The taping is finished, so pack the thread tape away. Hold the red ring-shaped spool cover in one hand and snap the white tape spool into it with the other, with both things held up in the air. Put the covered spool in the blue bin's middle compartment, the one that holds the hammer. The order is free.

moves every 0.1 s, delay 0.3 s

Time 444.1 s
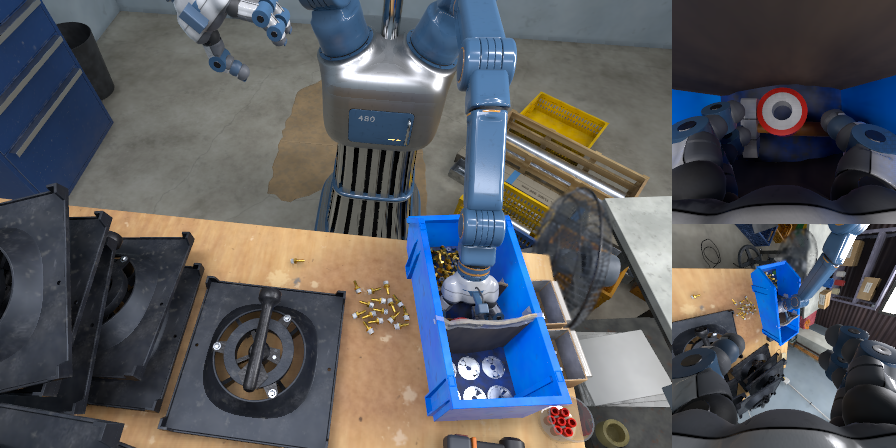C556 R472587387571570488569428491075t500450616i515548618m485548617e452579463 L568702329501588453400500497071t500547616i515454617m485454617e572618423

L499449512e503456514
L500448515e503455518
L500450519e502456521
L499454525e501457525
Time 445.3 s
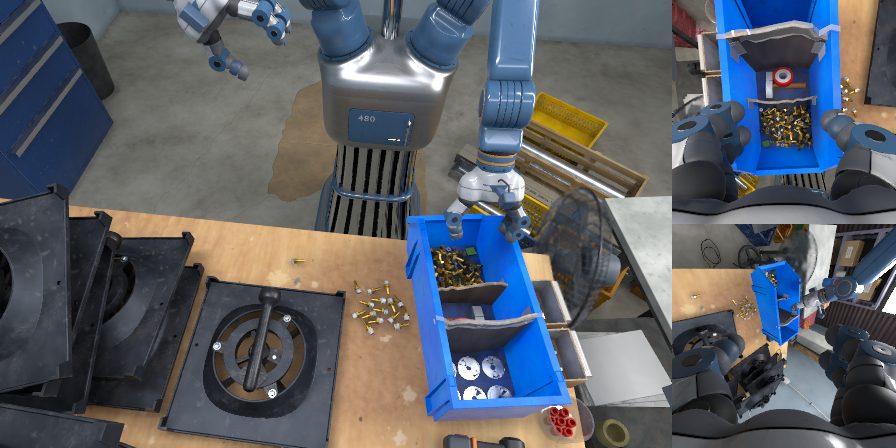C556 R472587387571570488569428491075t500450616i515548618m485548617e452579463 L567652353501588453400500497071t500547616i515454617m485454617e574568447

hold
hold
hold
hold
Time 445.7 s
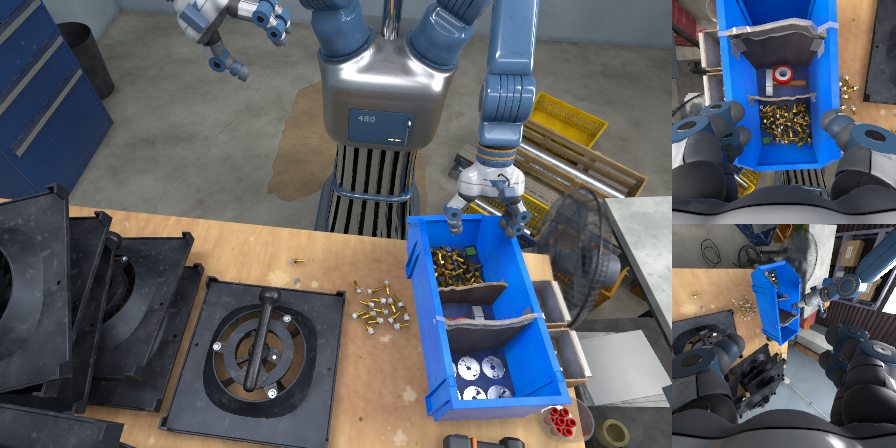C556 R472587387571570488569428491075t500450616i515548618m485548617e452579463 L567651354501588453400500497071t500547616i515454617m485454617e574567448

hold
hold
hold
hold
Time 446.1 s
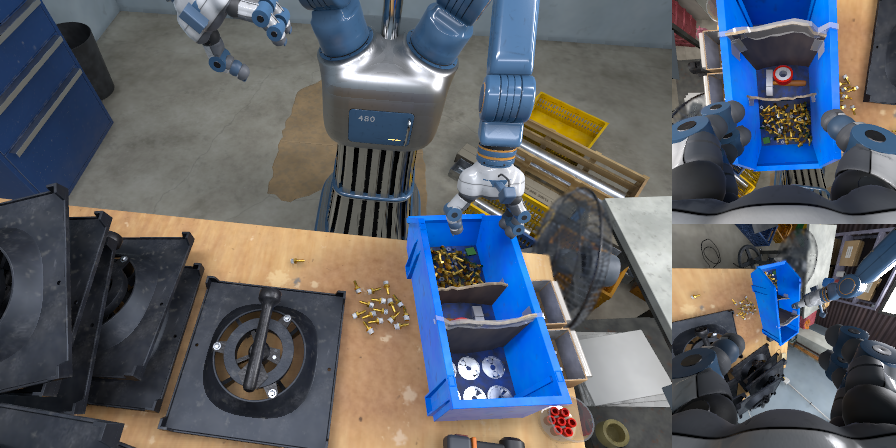C556 R472587387571570488569428491075t500450616i515548618m485548617e452579463 L567651354501588453400500497071t500547616i515454617m485454617e574567448

hold
hold
hold
hold
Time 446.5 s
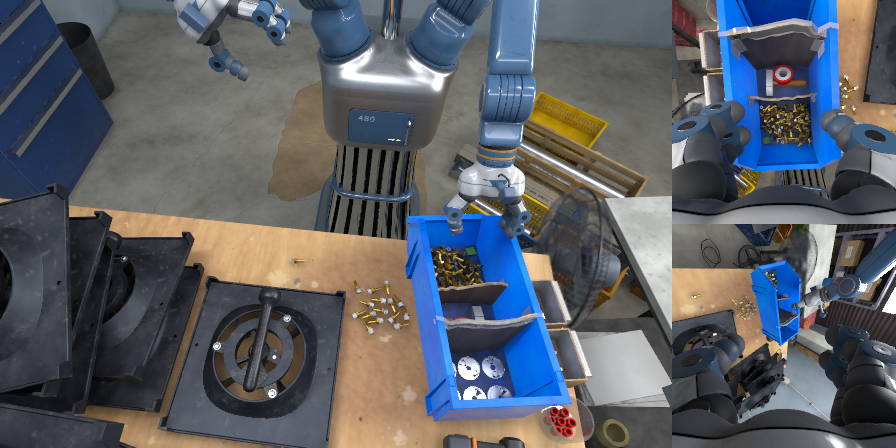C556 R472587387571570488569428491075t500450616i515548618m485548617e452579463 L567651354501588453400500497071t500547616i515454617m485454617e574567448

done
